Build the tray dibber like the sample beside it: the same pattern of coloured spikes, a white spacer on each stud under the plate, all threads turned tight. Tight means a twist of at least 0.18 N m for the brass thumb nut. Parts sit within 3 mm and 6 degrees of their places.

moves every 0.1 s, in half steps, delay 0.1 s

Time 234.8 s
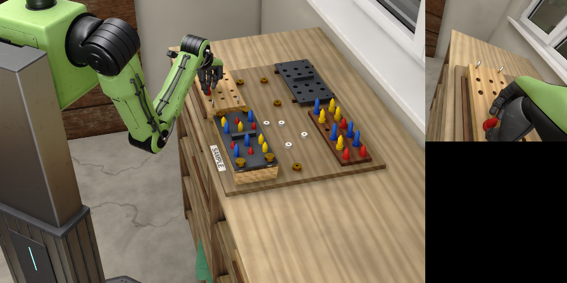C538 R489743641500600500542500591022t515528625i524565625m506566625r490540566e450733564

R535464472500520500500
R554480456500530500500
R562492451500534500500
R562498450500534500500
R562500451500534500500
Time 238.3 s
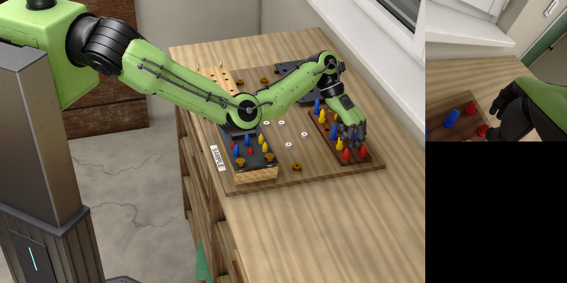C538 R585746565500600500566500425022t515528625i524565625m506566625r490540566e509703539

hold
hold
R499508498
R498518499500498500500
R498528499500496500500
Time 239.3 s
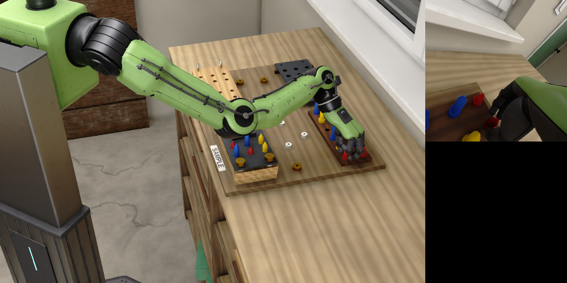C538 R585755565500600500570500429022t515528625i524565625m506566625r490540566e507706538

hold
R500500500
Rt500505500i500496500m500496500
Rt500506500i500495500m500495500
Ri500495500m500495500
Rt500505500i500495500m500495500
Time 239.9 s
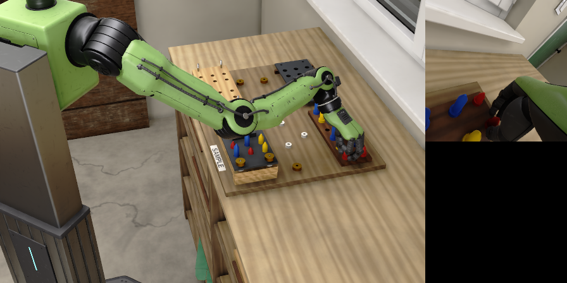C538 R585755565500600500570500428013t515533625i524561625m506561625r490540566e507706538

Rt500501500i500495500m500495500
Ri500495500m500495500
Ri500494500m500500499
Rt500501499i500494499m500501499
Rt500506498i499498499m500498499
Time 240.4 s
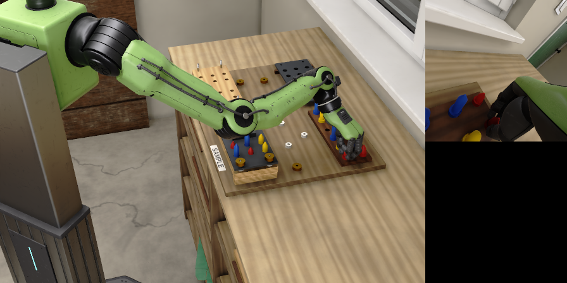C538 R585755564500600500570500428010t515532625i525555626m506558625r490540566e507706538

Rt500509498m500496500r500501498
R500498500t501508498i499499499r500500497
R500482500500504500500
R497462503500508500500t501505499i499496499m500496498r500500497
R479450519
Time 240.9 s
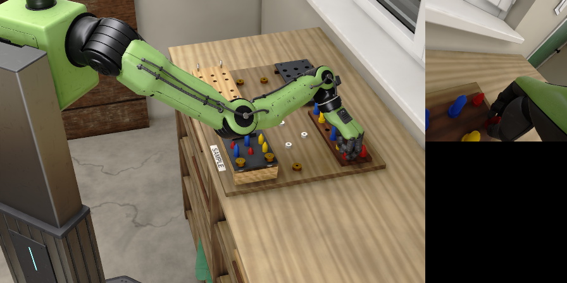C538 R585752564500600500568500427008t515534624i524556626m507558626r490540563e508705538

R457450536500498500500
R438466549500486500500
R429480555500474500500
R433488554501468502500
R443490551501466502500
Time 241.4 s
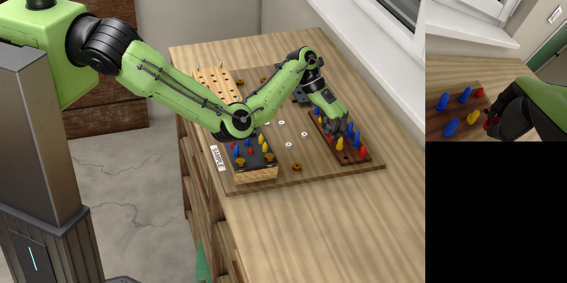C538 R569743577501600500578499438008t515533625i524556626m507557626r490540561e503710536

R448492548501464502500
R449492545500464500500
R450492543500466500500
R452492542501466502500
R452494542501466502500
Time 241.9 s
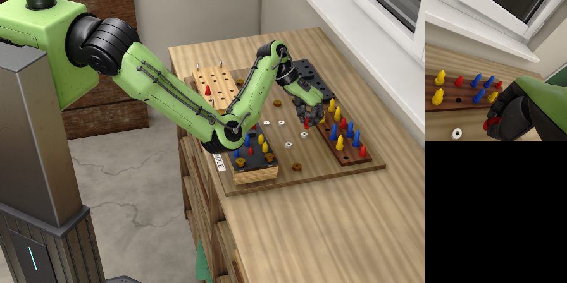C538 R556740588500600500594500466008t515533625i524556626m507557626r490540561e498716534

R452494542500464500500
R452492542500464500500
R450492543500466500500
R450492543501466502500
R450492543500466500500
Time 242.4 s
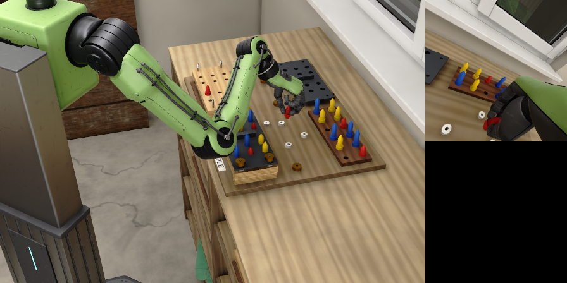C538 R543738599500600500600500498008t515533625i524556626m507557626r490540561e492721536

R450492543500466500500
R448492543500466500500
R446492544500466500500
R447492546500466500500
R445492546500466500500
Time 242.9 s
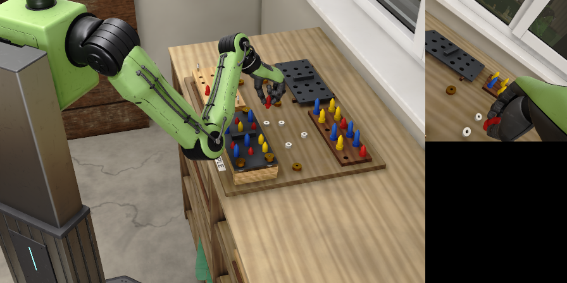C538 R529736610500600500595500530008t515533625i524556626m507557626r490540561e484726542

R445490546500466500500
R443490547500466500500
R443492547500466500500
R441492547500466500500
R441490547500466500500
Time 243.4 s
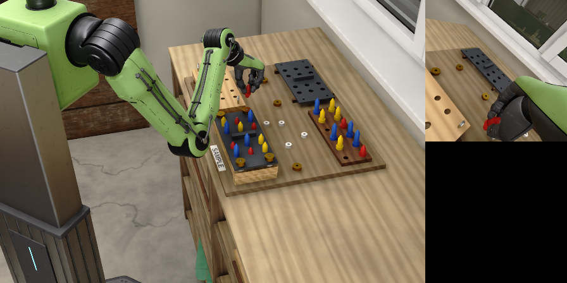C538 R515733622500600500580500559008t515533625i524556626m507557626r490540561e474730553

R442490549500466500500
R442496549500466500500
R448520543500470500500
R458544534500476500500
R476556518500486500500
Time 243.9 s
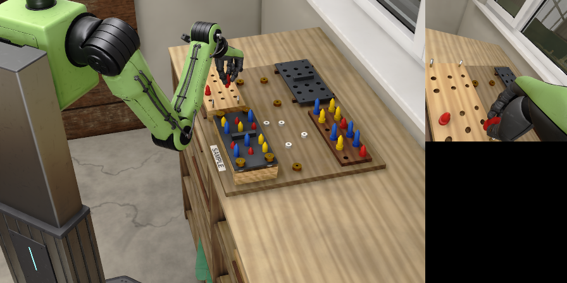C538 R501736634500600500560500580008t515533625i524556626m507557626r490540561e462732561

R491550505
R498530501
hold
R498500501500500500500
hold
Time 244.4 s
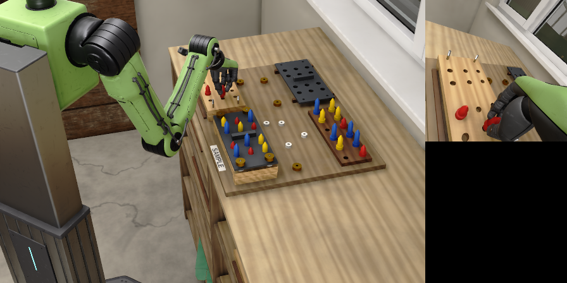C538 R500743634500600500558500581008t515533625i524556626m507557626r490540561e459733558

R500500500
R502508499
R504514501500502500500
R504518501
R502518499
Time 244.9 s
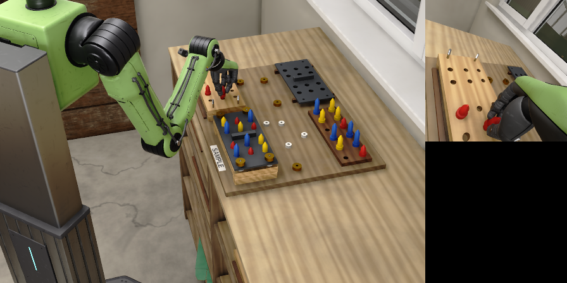C538 R501746634500600500559500581008t515533625i524556626m507557626r490540561e459734557

R500512500t502506499i500498499m499496498r500501499
hold
hold
Rt500503499i499499499m500498499
Rt499500500i499499500m501501500r500499501
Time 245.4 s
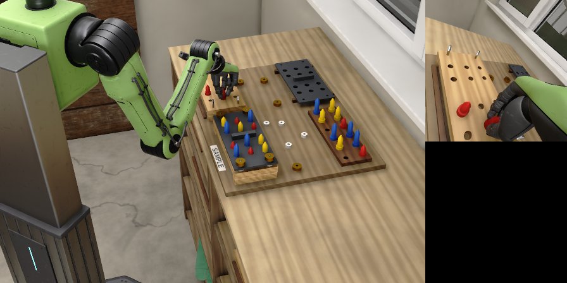C538 R501747634500600500559500581008t516534625i525556626m506556625r490541560e458734557

Rt499498500i500501500m501502500
Rt500497500i500502500m500504500
R500502500t500496500i500504500m500505500
Rt500493499i500510500m500508500r500500501
Rt500496499i500508500m500506500r500500503
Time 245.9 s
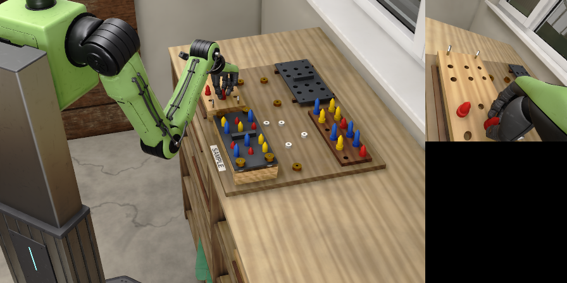C538 R501748634500600500559500581015t515530625i524559626m506561625r490540561e458734556

Rt500499499r500500504
Ri500501500m500501500
Rr500500502
R500486500t500501500
R500464500
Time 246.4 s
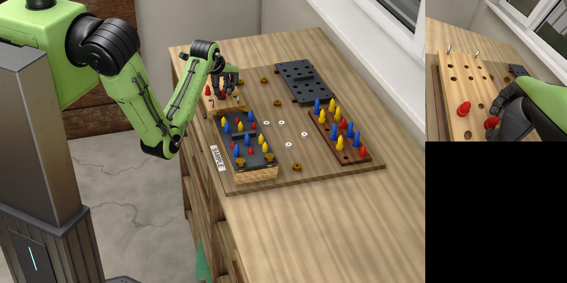C538 R501747634500600500559500581023t515528624i524566626m507566625r490540565e459734557

R515454495500508500500
R543462485500520500500
R566476476500530500500
R577492470498534501500
R580500469498536501500
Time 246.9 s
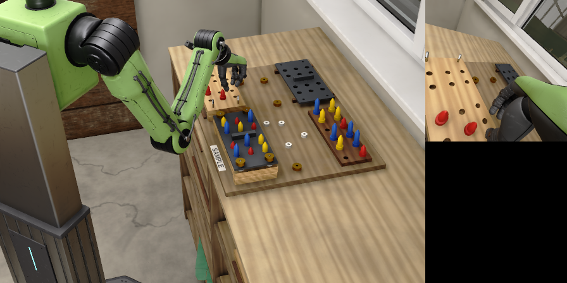C538 R513739630500600500573500568023t515528624i524566626m507566625r490540566e470730557

R583504470500536500500
R585504470499536498500
R586502467499536498500
R587504465499536498500
R590504466499534498500
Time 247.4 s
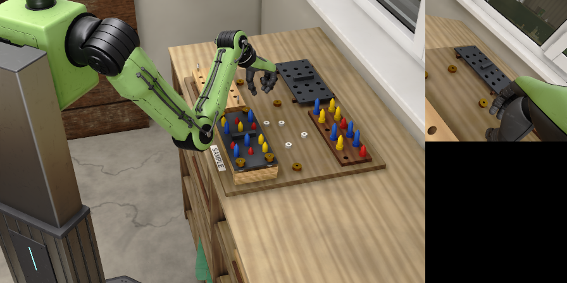C538 R533740623499600500590500543023t515528624i524566626m507566625r490540566e484724552

R596504464499536498500
R597502462499536498500
R601504461499534498500
R603504460499530498500
R603504460499528498500
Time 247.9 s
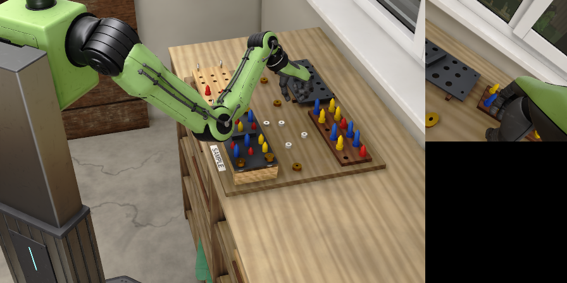C538 R559741613500600500599500512023t515528624i524566626m507566625r490540566e497715551

R603502460499524498500
R599502461499520498500
R593504463499514498500
R574514469
R544528480
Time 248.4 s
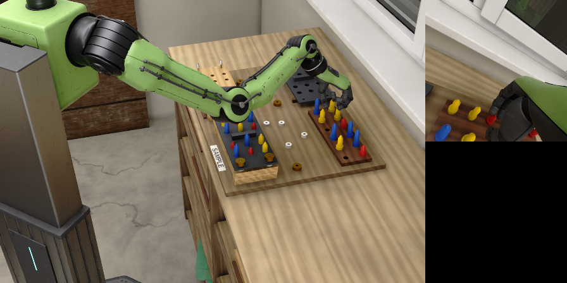C538 R585742603500600500600500493023t515528624i524566626m507566625r490540566e506703555

R519530492
R505516496
R500502500
hold
R498500501500500500500
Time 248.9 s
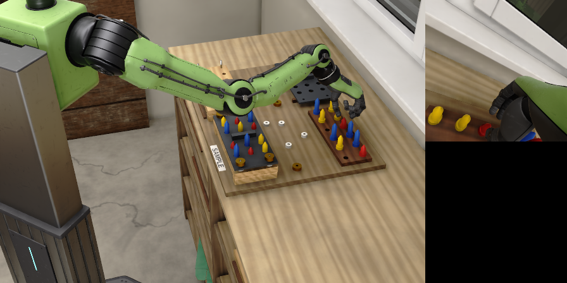C538 R590747601500600500600500494023t515528624i524566626m507566625r490540566e507702556

R500504500
R500512500500498500500
R500522500
R498528499500496500500
R498528499
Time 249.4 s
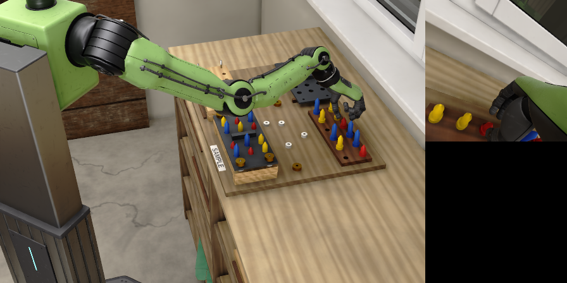C538 R590750601500600500600500495023t515528624i524566626m507566625r490540566e506703556

R500526500500496500500
R500518500
hold
hold
hold
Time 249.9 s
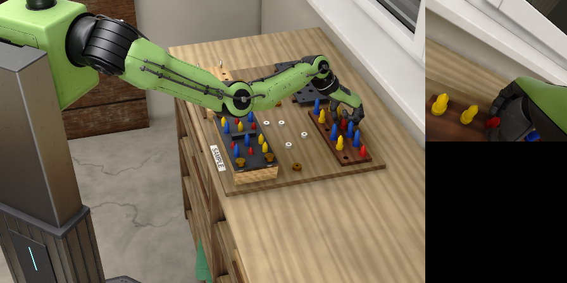C538 R590755601500600500600500497023t515528624i524566626m507566625r490540566e506703556

Rt500504500i500494500m500495500
hold
Ri500494500m500495500
Rt500503500i499494500m500495500
Rt500503500i500494500m500495500
Rt500503500i500494499m500495500
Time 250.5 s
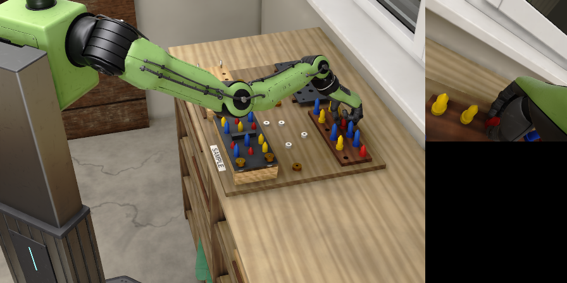C538 R590755601500600500600500497011t515532624i524558626m507559625r490540566e506703556

Rt500499500i500498499m500495500
Rt500502499i499497499m500499499
Rt500506498m499499498r500500498
Rr500500497
R498490501m500498499
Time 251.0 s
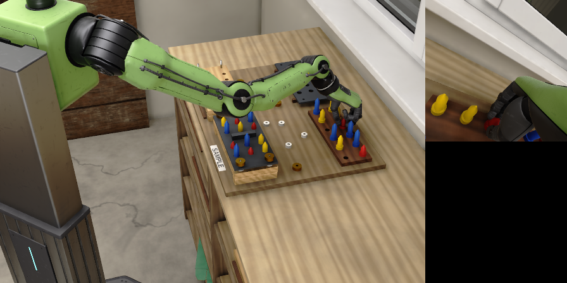C538 R590755601500600500600500497008t515533624i524555626m506557625r490540565e506703556

R498472501500504500500t501504499i499497499r500500497
R498448501500506500500r500501498
R497426503500508500500
R481424514500504500500
R456438533500496500500
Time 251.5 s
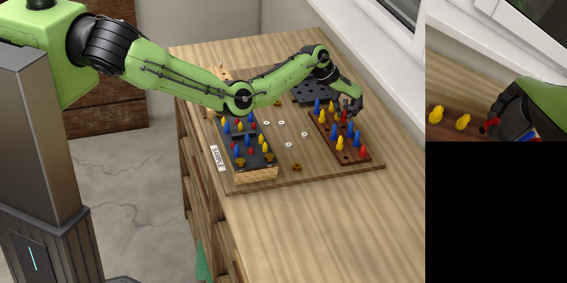C538 R588741602500600500600500493008t515533624i524555626m507557625r490541561e507702555

R434462550500486500500
R420486558498478501500
R414500562498472501500
R415504564501470502500
R417504563501468502500
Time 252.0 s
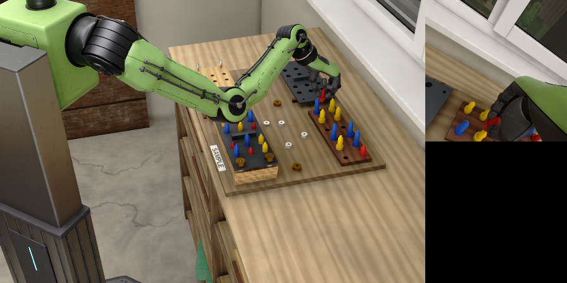C538 R567736617500600500599500514008t515533624i524555626m507557625r490541561e499710557

R417504563500466500500
R416504561500466500500
R418502561501466502500
R422504560501466502500
R422504560500466500500
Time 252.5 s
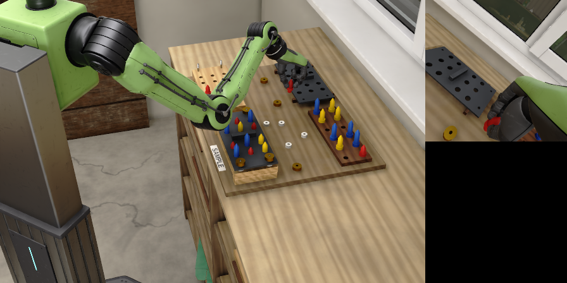C538 R546737632500600500590500544008t515533624i524555626m507557625r490541561e489718563

R421504558500466500500
R421502558500466500500
R421502558500466500500
R421502558500466500500
R421504558501466502500
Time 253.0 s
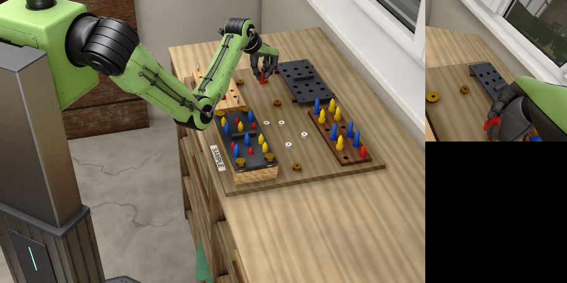C538 R527737646500600500573500568008t515533624i524555626m507557625r490541561e477721572

R421504558501466502500
R421504558500466500500
R423504555500468500500
R438512544500474500500
R460528527500484500500
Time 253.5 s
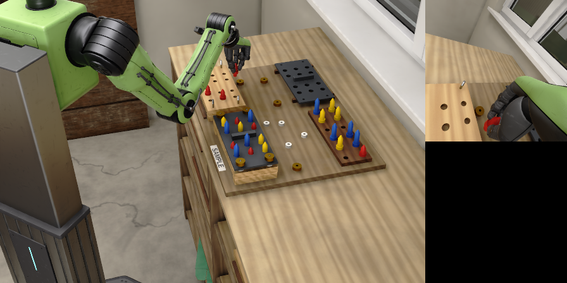C538 R507739661500600500549500587008t515533624i524555626m507557625r490541561e465721581

R481530512
R493516504
hold
R498500501500500500500
hold
R501504502
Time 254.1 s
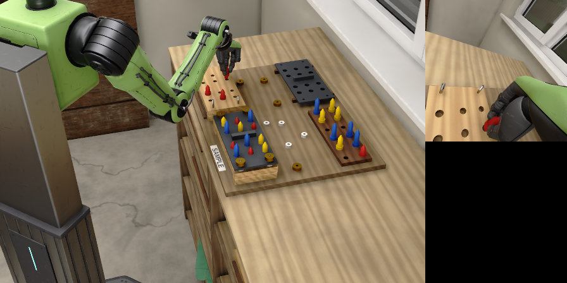C538 R504743663500600500545500589008t515533624i524555626m507557625r490541561e463722581

R503512503
R506518505
R502520501
R500516500
hold
